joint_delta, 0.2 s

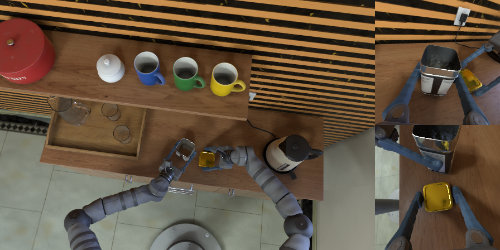R joints 76 20 -98 64 -80 61 101, 622 8 23, -3 57 -82, 100 5 0, 84. L joints 47 45 -79 106 -3 -45 -87, 643 119 59, 86 -35 -36, -38 -93 0, 75. Camera 384 75 1405, 27 4 -96, 18 -98 1

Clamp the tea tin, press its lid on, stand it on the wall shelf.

R500501500500500500500487 L500500500500500500500488
